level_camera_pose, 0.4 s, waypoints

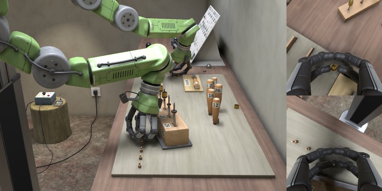R -36 515 920, -27 95 -14, -45 0 89, 0, tips 18 -8 130, 18 5 131, -18 15 130, -18 -15 130. L 142 514 1535, -18 91 36, 89 0 45, 0, tips 18 7 131, 18 -6 131, -18 -15 130, -18 15 130. Base. Camera 535, -1 38 93, 100 3 0
R491629480473595486455500589000t500500500i500500500m500500500r500500500 L536629634482591536589500545000t500500500i500500500m500500500r500500500 B500500500

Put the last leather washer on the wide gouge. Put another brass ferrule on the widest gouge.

R491626480t500502499i500496498m500497499r500504499 L535625634t500499498i500505497m500503499r500496499
